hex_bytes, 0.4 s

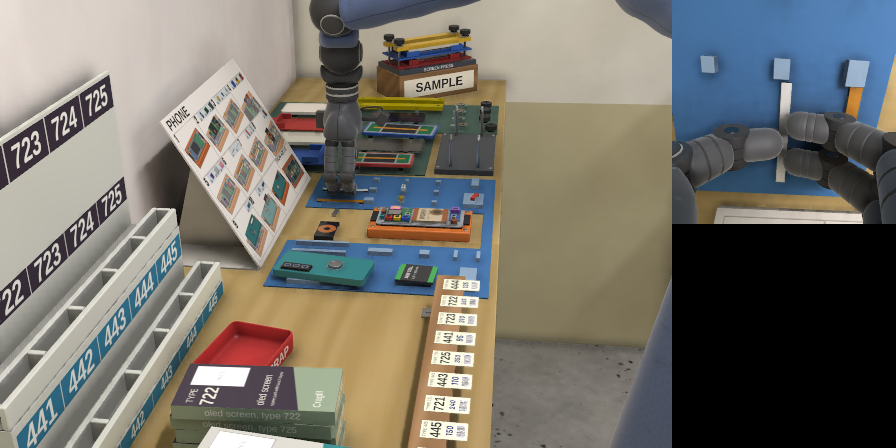R -6 651 1595, 0 100 0, -18 -1 -98, 1, tips 0 -13 159, 15 11 160, -15 10 160. Camera 657, -1 41 91, 100 4 0

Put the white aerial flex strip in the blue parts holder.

80C804830804809807FFF8007D6827800822817800822818
